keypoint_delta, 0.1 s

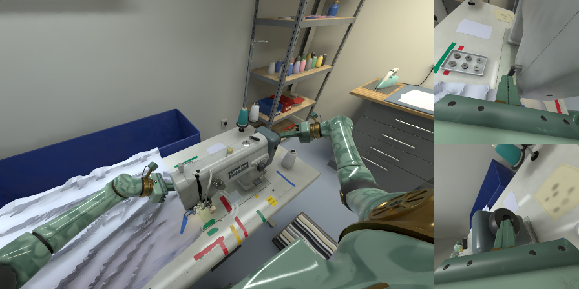R 304 447 558, -77 51 40, 63 71 31, 0. L -161 553 351, 72 58 39, 51 -5 -86, 0. Base. Head -28 42. Camera 673, 0 67 74, 100 0 0

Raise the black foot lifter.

R489540506497499496496499496 L499500499502500496497500505 B500500500
